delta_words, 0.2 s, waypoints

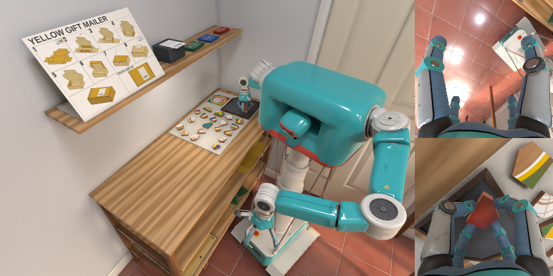R 215 913 1326, 5 100 0, -90 5 44, 31, tips 0 -23 123, 28 0 123, 0 21 122, -27 0 122. L 158 845 421, 0 100 0, -64 0 77, 126, tips 0 73 123, 73 0 123, 0 -73 123, -73 0 123. Base. Camera 1797, -3 66 75, 100 5 0

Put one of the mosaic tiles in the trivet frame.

R right 44 down 2 away 45 tipaway 1 cw 9 tipright 1 close 15t500516492i476500490m500479489r522500490 L right 0 B500500500
